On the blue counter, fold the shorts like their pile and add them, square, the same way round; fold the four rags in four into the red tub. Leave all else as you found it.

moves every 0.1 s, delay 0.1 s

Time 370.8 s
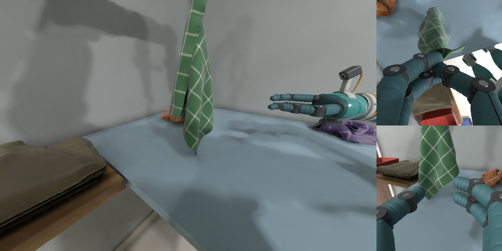C522 R558517327402500519519500598035t500473645i512525647m488525647e617515241 L505459331499600500547501412000t500499641i512496646m488504642e441423300 E510522

L500500499500518500500
L500500499500518500500e501499500
L500500499500518500500e500494497
L499500499500518500500
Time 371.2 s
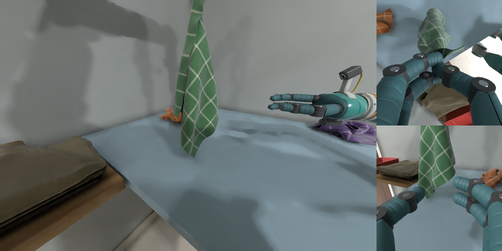C522 R558517327402500519519500598035t500473645i512525647m488525647e617514241 L505459331500600500521500402000t500499641i512496646m488504642e441424300 E510522

L500500498500518500500
L500500499500518500500e499499499
L500500499500518500500
L500499499500518500500
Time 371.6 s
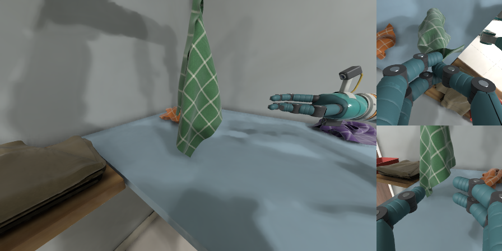C522 R558517327402500519519500598035t500473645i512525647m488525647e617515241 L504459330499600500493500400000t500499641i512496646m488504642e441423300 E510522

L500500499500518500500
L500500499500518500500
L499500499500518500500e498497498
L499500499500518500500
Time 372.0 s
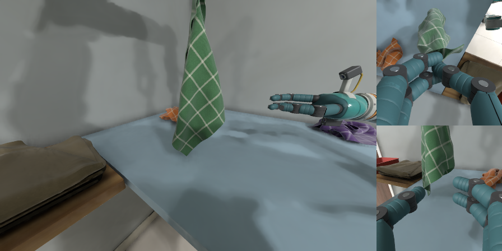C522 R558517327402500519519500598035t500473645i512525647m488525647e617515241 L504459330500600500466500406000t500499641i512496646m488504642e440424300 E510522

L500500499500518500500e499497498
L500501499500518500500
L500499499500518500500
L499500499500518500500
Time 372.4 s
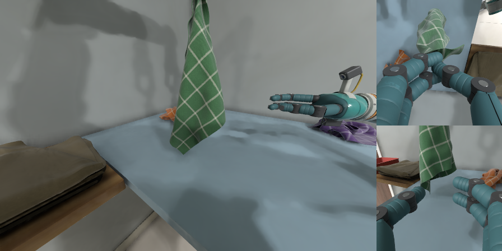C522 R558517327402500519519500598035t500473645i512525647m488525647e617515241 L504459329499600500441500419000t500499641i512496646m488504642e440422300 E510522

L500500499500518500500
L500500499500517500500
L500500499500514500500
L500500500500510500500
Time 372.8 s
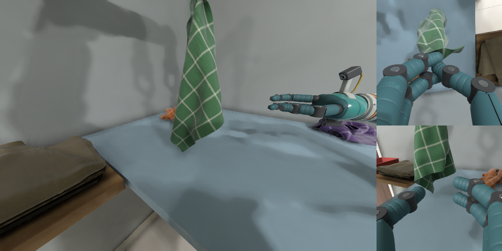C522 R558517327402500519519500598035t500473645i512525647m488525647e617515241 L504459329499600500422499438000t500499641i512496646m488504642e440424301 E510522

L500500500500505500500
hold
hold
hold
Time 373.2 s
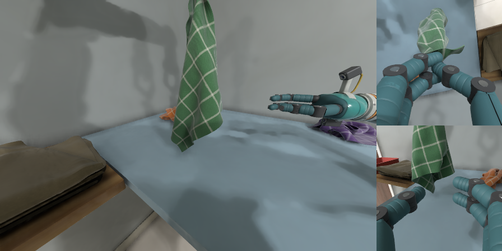C522 R558517327402500519519500598035t500473645i512525647m488525647e617515241 L504459329499600500418499443000t500499641i512496646m488504642e440424301 E510522

hold
hold
hold
hold
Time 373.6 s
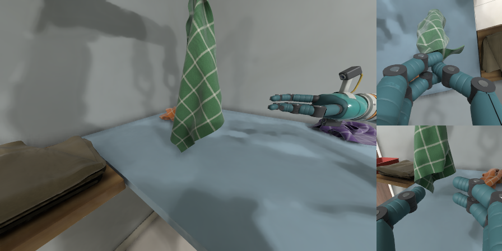C522 R558517327402500519519500598035t500473645i512525647m488525647e617515241 L504459329499600500418499443000t500499641i512496646m488504642e440424301 E510522

hold
hold
hold
hold
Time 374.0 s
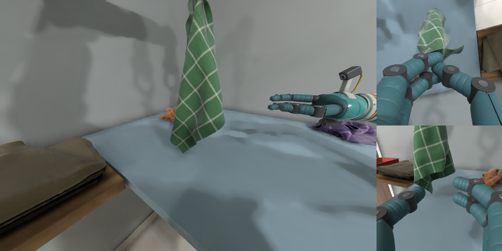C522 R558517327402500519519500598035t500473645i512525647m488525647e617515241 L504459329499600500418499443000t500499641i512496646m488504642e440424301 E510522

hold
hold
hold
hold
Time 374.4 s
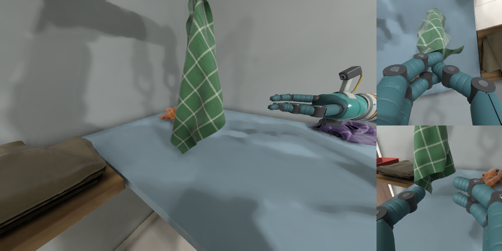C522 R558517327402500519519500598035t500473645i512525647m488525647e617515241 L504459329499600500418499443000t500499641i512496646m488504642e440424301 E510522

hold
hold
hold
hold
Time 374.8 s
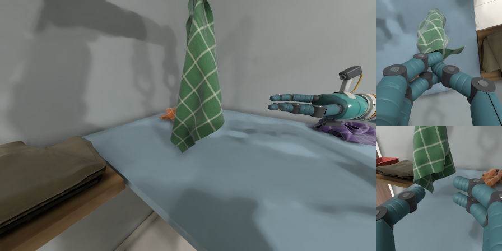C522 R558517327402500519519500598035t500473645i512525647m488525647e617515241 L504459329499600500418499443000t500499641i512496646m488504642e440424301 E510522

hold
hold
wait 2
L500499500500496500500
L500499501500492500500
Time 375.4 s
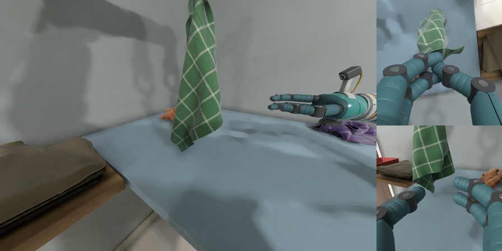C522 R558517327402500519519500598035t500473645i512525647m488525647e617515241 L504459329499600500418499443000t500499641i512496646m488504642e440424301 E510522

L500499502500487500500
L501498502500483500500
L501498502500482500500
L501499502500481500500
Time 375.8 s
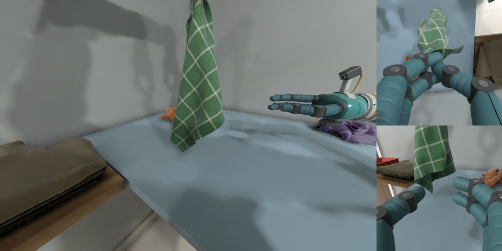C522 R558517327402500519519500598035t500473645i512525647m488525647e617515241 L504458330500600500430500429000t500499641i512496646m488504642e440424300 E510522

L501499502500481500500e501494496
L501498502500481500500
L501497501500481500500
L501498501500482500500
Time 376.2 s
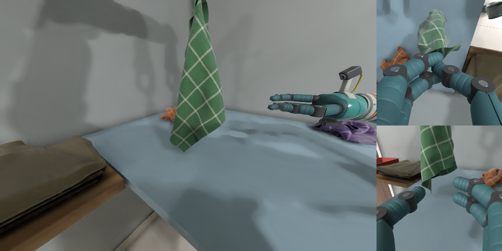C522 R558517327402500519519500598035t500473645i512525647m488525647e617515241 L505457331500600500454500411000t500499641i512496646m488504642e441422299 E510522

L501499502500482500500
L501498502500481500500
L501498502500481500500
L501498502500482500500
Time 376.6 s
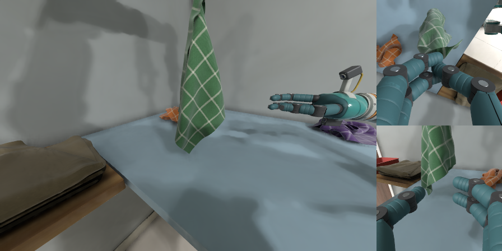C522 R558517327402500519519500598035t500473645i512525647m488525647e617514241 L505456331500600500481500402000t500499641i512496646m488504642e442421299 E510522

L501499502500482500500
L501499502500481500500
L501498502500481500500i500521488
L501498502500482500500
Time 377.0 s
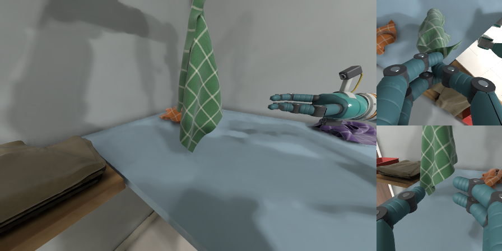C522 R558517327402500519519500598035t500473645i512525647m488525647e617514241 L506456332500600500510500400000t500499641i512497646m488504642e443420298 E510522

L500498502500482500500
L500498502500481500500e501495496
L501498502500481500500
L502499502500482500500
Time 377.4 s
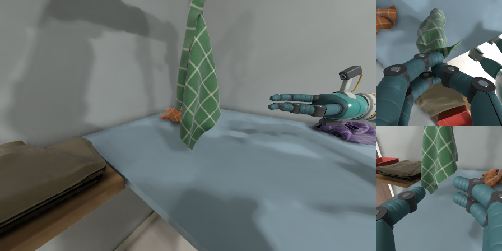C522 R558517327402500519519500598035t500473645i512525647m488525647e617515241 L506455333500600500538500407000t500499641i512497646m488504642e444418297 E510522

L502499502500482500500
L501499502500481500500
L501499501500481500500
L501500502500482500500
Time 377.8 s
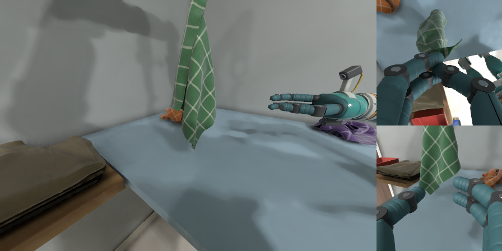C522 R558517327402500519519500598035t500473645i512525647m488525647e617514241 L506454334500600500563500422000t500499641i512497646m488504642e446417296 E510522

L501500502500482500500
L501500502500481500500
L502500502500481500500
L502500502500481500500e503497497
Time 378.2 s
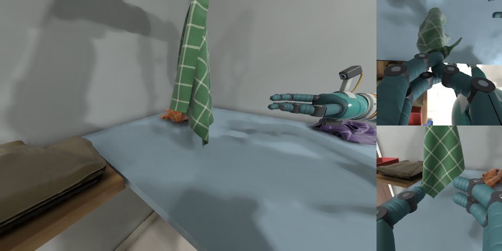C522 R558517327402500519519500598035t500473645i512525647m488525647e617514241 L507454335500600500582500443000t500499641i512497646m488504642e447417296 E510522

L501500501500482500500
L501500501500482499500
L501500502500481499500
L501500503499481500500
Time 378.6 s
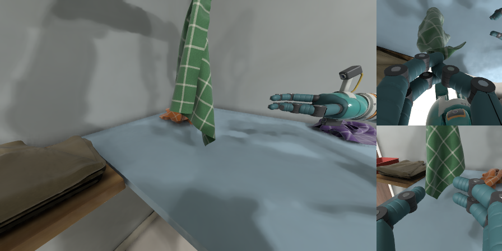C522 R558517327402500519519500598035t500473645i512525647m488525647e617514241 L508455335500600501595500469000t500499641i512498646m488504642e448416295 E510522

L502500502499482500500
L502500502500482500500
L501499502500481500500
L501500501500481500500e503495496
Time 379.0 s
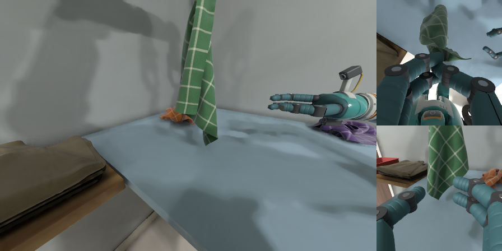C522 R558517327402500519519500598035t500473645i512525647m488525647e617514241 L508454337500600500600500501000t500499641i512498646m488503642e449415294 E510522

L502500501500482500500
L502500502500482500500t500482488
L502501502500481500500
L501500502500481500500
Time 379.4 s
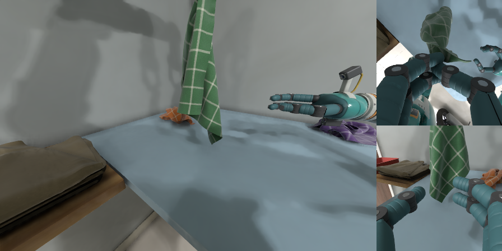C522 R558517327402500519519500598035t500473645i512525647m488525647e617515241 L509455337500600500597500526000t500498641i512498646m488503642e451414293 E510522

L501499502500482500500m500512493
L501500502500482500500
L502500501500482500500
L501500501499482500500
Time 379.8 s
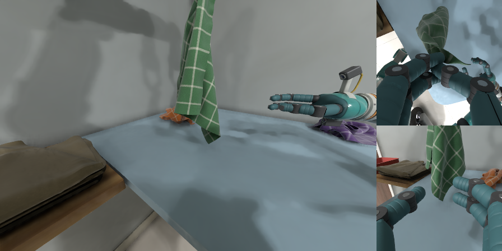C522 R558517327402500519519500598035t500473645i512525647m488525647e617515241 L509455338500600501585499552000t500498641i512499646m488503642e452414293 E510522

L501500501499481500500
L501500502500481500500
L501499502500482500500
L501500501500481500500
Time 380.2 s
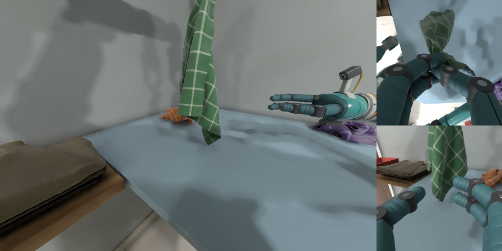C522 R558517327402500519519500598035t500473645i512525647m488525647e617515241 L510455339500600500567500574000t500497641i512502644m488503642e454413292 E510522

L501501501500481500500
L501500501500482500500i500515491
L501500501500482500500
L501500501500481500500e504497496
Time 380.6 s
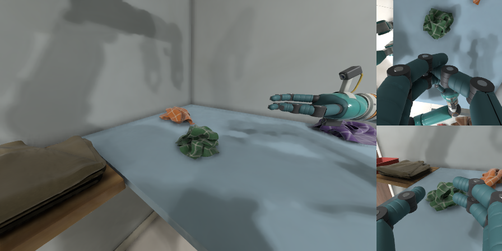C522 R558517327402500519519500598035t500473645i512525647m488525647e617515241 L510455339500600500543499590000t500497641i512502644m488503642e455413292 E510522

L501500501499481500500
L501500501500482500500t500487493i500511494m500509496
L501500502500482500500t500493496i500506497m500504499
L501500502500481500500t500499499i500501499m500499501
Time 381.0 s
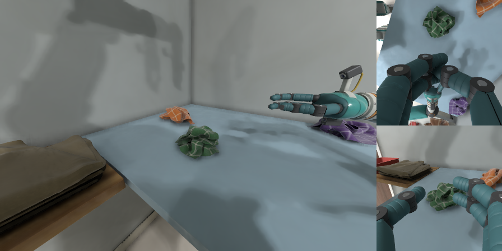C522 R558516327402500519519500598035t500473645i512525647m488525647e617514241 L511454340500600500515500599000t500498641i512502644m488503642e456412291 E510522

L501500501500481500500t500506502i500495502m500494503
L501500501500483500500t500506502i500495502m500494503
L500500501500490500500
Lt500505502m500494503
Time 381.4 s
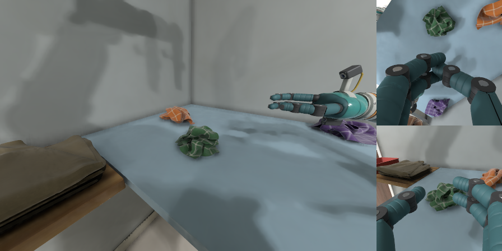C522 R558516327402500519519500598035t500473645i512525647m488525647e617514241 L511454340500600500487500599000t500500642i512500645m488501644e458412290 E510522

Lt500506502
L500500500500500500500i500496501
Lm500493503
L500500500500499500500t500506501
L500500501500492500500t500507502i500495502
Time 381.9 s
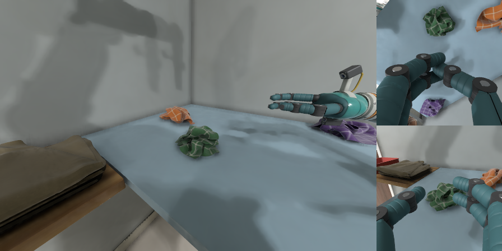C522 R558516327402500519519500598035t500473645i512525647m488525647e617514241 L511454340500600500484499599000t500500641i512499645m488501644e458412290 E510522

L500500501500485500500t500507502m500492504
L501500501500482500500t500507502
L501500501499481499500i500494502m500491504
L500500501499481499500t500507502
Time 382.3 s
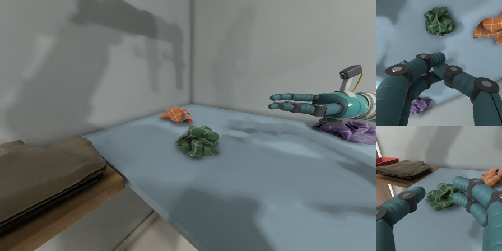C522 R558516327402500519519500598035t500473645i512525647m488525647e617514241 L511454341500600500459500591000t500502640i512500645m488501644e459412290 E510522

L500500502500481500500t500507502
L501500502500481500500t500507502i500494502
L501500501500482500500
L500500501500482500500e505496497
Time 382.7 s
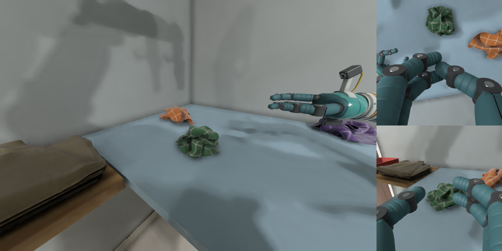C522 R558516327402500519519500598035t500473645i512525647m488525647e617514241 L512454342501600500437500578000t500504640i512494647m488501643e460412290 E510522

L500500501500482500500t500505502i500501500
L500500502500481500500
L500501502499481500500t500491496i500510496m500507497
L500500502499482500500t500506502i500499500m500499500
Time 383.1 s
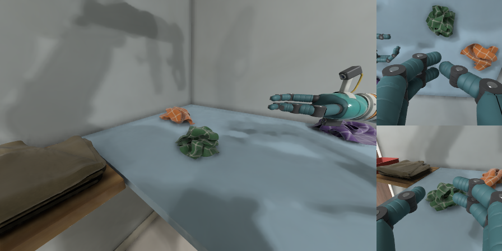C522 R558517327402500519519500598035t500473645i512525647m488525647e617515241 L511455342500600500417500556000t500508642i512495647m488493647e461411288 E510522

L500500502500482500500t500506503i500498501m500499501e500503502
L500500501500485500500i500497501
L500500500500490500500m500500501
L501499500500495500500t500500501m500501500
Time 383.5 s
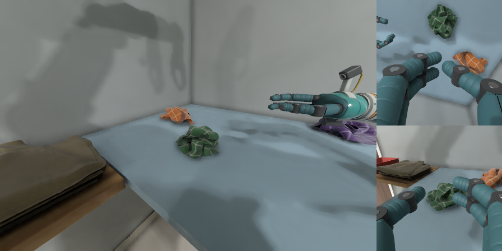C522 R558517327402500519519500598035t500473645i512525647m488525647e617514241 L512454343500600500406500534002t500512644i512495647m488493648e462412289 E510522

L500500500i500501500
Lt500498501m500501500
Lt500498500m500502499
Lt500497500
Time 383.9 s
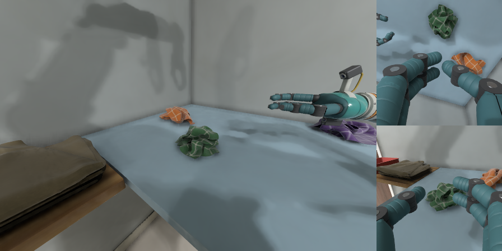C522 R558516327402500519519500598035t500473645i512525647m488525647e617514241 L512454343500600500405500532000t500511645i512495647m488494647e462412289 E510522

Lt500496500
hold
Lt500496501m500501500
Lt500499499i500503499m500503499
Lt500509503i500493503m500493503
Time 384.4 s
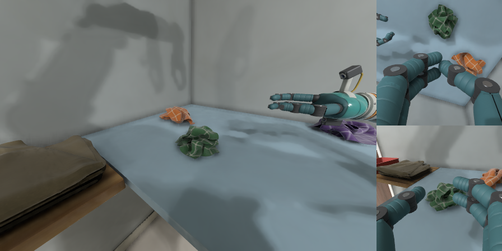C522 R558517327402500519519500598035t500473645i512525647m488525647e617514241 L512454343500600500405500532000t500507646i512495647m488495647e462412289 E510522

Lt500526507i500476506m500478506
Lt500547506i500451504m500450505
Lt500555499i500444499m500449501
Lt500541495i500461497m500454495
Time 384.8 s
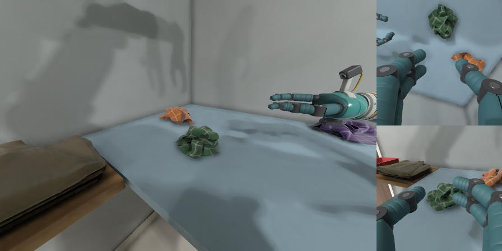C522 R558517327402500519519500598035t500473645i512525647m488525647e617514241 L512454343500600500405500532059t500540653i512465653m488465654e462412289 E510522

Lt500525494i500474495m500472494
Lt500512495i500485495m500483494
Lm500492497
L500501500t500498499i500499498m500501499
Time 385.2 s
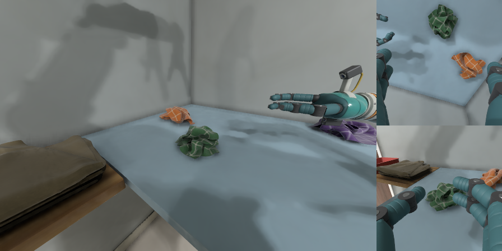C522 R558517327402500519519500598035t500473645i512525647m488525647e617514241 L512454343500600500405500532126t500574646i512430648m488428647e462412289 E510522

L500505500500504500500t500488499i500510499m500511499
L500511500500508500500t500488500i500511500m500511500
L500518499500512500500t500489499i500511499m500510499
L499523499500515500500t500492500i500511500m500511500
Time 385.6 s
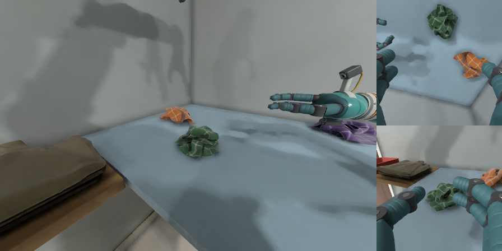C522 R558517327402500519519500598035t500473645i512525647m488525647e617514241 L512458343500600500408500540109t500564646i512438647m488438647e461412289 E510522

L499525499500516500500t500494500i500511500m500511500
L499525499500517500500t500495500i500512500m500512500
L499525499500517500500t500494500i500512500m500512500
L499525500501516500500t500493500i500512500m500512500
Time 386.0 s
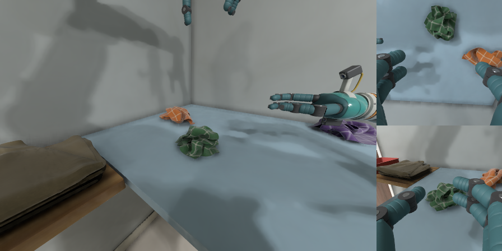C522 R558517327402500519519500598035t500473645i512525647m488525647e617514241 L511469342500600500421500562088t500556646i512451647m488451647e456413292 E510522

L499525500501516500500t500492500i500505500m500505500
L499525499500517500500t500491500i500504500m500505500
L499525499500517500500t500491500i500502500
L499524499500517500500t500501500i500503500
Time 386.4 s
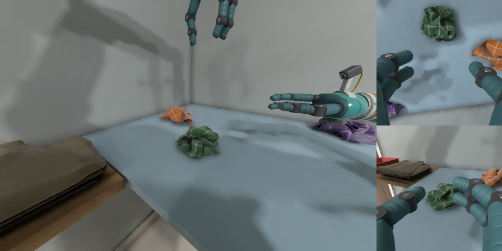C522 R558517327402500519519500598035t500473645i512525647m488525647e617514241 L511480342500600500440500580070t500546646i512459647m488459647e453416295 E510522

L499524499500516500500t500491499i500511499m500511499
L499525499500516500500t500499500i500501500m500501500
L499525500500517500500t500487499i500507499m500507499
L499525500500517500500t500499500i500495500m500495500
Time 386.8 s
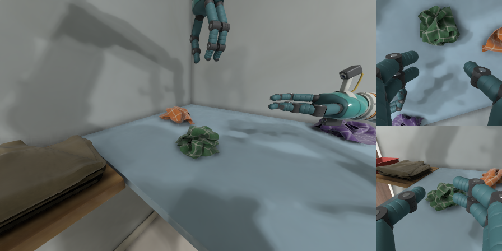C522 R558516327402500519519500598035t500473645i512525647m488525647e617514241 L510491342500600500462500593059t500541646i512465646m488465646e451420298 E510522

L499525499500516500500
L499525499500517500500
L500525499500517500500t500502500
L499525499500516500500
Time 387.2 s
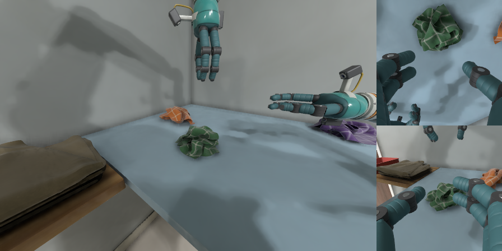C522 R558516327402500519519500598035t500473645i512525647m488525647e617514241 L510502341500600500488500599061t500539645i512461646m488461646e449426301 E510522

L499525499500516500500
L499525499500516500500
L499527499501513500500e500511505
L499529499501509500500e502511505
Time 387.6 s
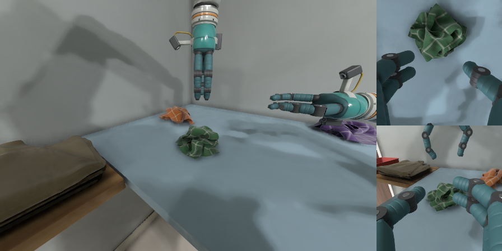C522 R558516327402500519519500598035t500473645i512525647m488525647e617514241 L509514341499600500512500599062t500540645i512461646m488461646e449431304 E510522

L500531499500505500500e503514505
L500533499e504517506
L500525500e503512504
L500518500e501508502
